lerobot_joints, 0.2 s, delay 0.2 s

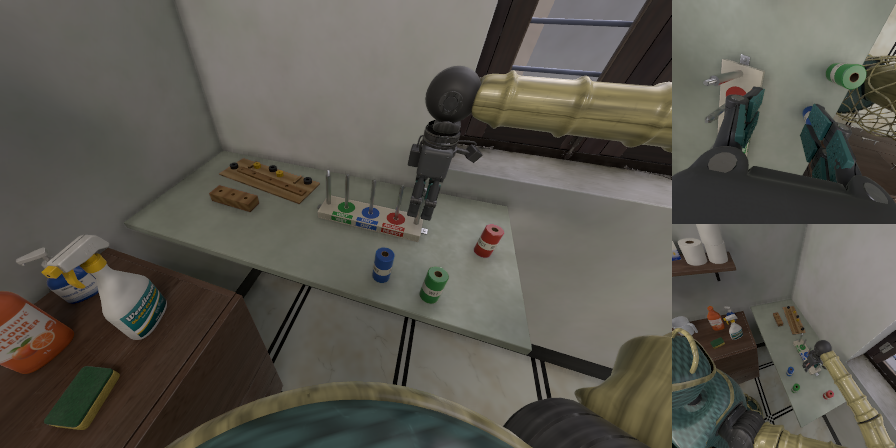R joints 137 68 56 127 -70 -89 -2, 544 -322 1083, 0 0 -100, -83 55 0, 60. Torso joints 611. Base. Head -13 44. Camera 130 -21 1464, 71 -17 -69, -23 -97 0
{"j1.pos": 137.4, "j2.pos": 67.8, "j3.pos": 56.4, "j4.pos": 127.5, "j5.pos": -70.2, "j6.pos": -89.2, "j7.pos": -2.2, "grip.pos": 54, "t1.pos": 610.7, "forward.pos": 0.0, "left.pos": 0.0, "turn_left.pos": 0.0, "pan.pos": -13.4, "tilt.pos": 43.5}

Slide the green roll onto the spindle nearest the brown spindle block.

{"j1.pos": 137.3, "j2.pos": 67.7, "j3.pos": 56.3, "j4.pos": 127.3, "j5.pos": -70.2, "j6.pos": -89.1, "j7.pos": -2.3, "grip.pos": 54, "t1.pos": 610.7, "forward.pos": -86.5, "left.pos": 0.0, "turn_left.pos": 0.0, "pan.pos": -13.4, "tilt.pos": 43.5}
